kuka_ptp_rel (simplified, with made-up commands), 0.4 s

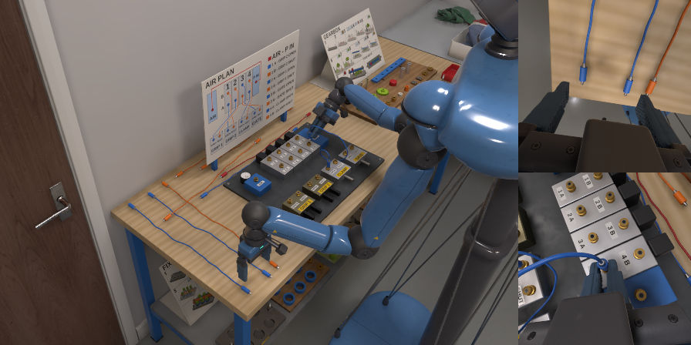R joints 11 30 66 39 -93 -84, 637 -185 95, 16 61 -78, 97 -25 0, 11. L joints 38 8 106 0 -114 -38, 385 458 85, 0 0 -100, 0 -100 0, 94. Torso joints 755. Base. Camera -212 1165 1279, 48 -58 -66, -76 -65 2

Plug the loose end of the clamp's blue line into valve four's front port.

R: PTP_REL {A1 -0.07, A2 -0.08, A3 -2.55, A4 -0.04, A5 2.26, A6 -1.42}
R: GRIP(0.0)
